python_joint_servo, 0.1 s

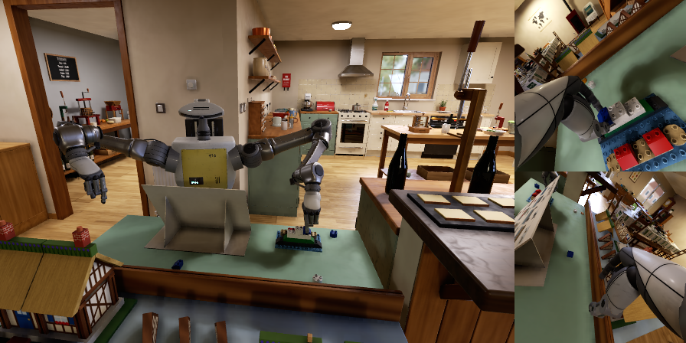R joints 123 112 -103 134 116 -57 -3, 461 -358 263, 0 0 -100, 71 70 0, 35, tips 13 15 134, 16 85 135, 7 47 80, -11 44 71. L joints 55 112 -77 139 57 -32 49, 481 415 90, 0 0 -100, -96 27 0, 13, tips 15 -30 134, 17 -71 135, 7 -48 68, -11 -47 60. Torso joints 547. Base. Camera 1398 69 637, -94 14 -30, 15 99 0
right.servo_j([2.138, 1.963, -1.802, 2.331, 2.030, -1.002, -0.047])
right.gripper.move(0.035)
right.move_thumb(0.013, 0.015, 0.134)
right.move_index(0.016, 0.085, 0.135)
right.move_middle(0.007, 0.047, 0.080)
right.move_ring(-0.011, 0.044, 0.071)
left.servo_j([0.965, 1.947, -1.345, 2.430, 0.992, -0.552, 0.850])
left.gripper.move(0.013)
left.move_thumb(0.015, -0.030, 0.134)
left.move_index(0.017, -0.071, 0.135)
left.move_middle(0.007, -0.048, 0.068)
left.move_ring(-0.011, -0.047, 0.060)
torso.move(0.547)
base.move(0.000, 0.000, 0.000)

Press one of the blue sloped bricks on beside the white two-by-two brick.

right.move_thumb(0.013, 0.016, 0.134)
left.servo_j([0.957, 1.954, -1.351, 2.435, 0.977, -0.542, 0.857])
left.gripper.move(0.000)
left.move_thumb(0.019, -0.071, 0.115)
left.move_index(0.024, -0.029, 0.113)
left.move_ring(-0.011, -0.046, 0.060)
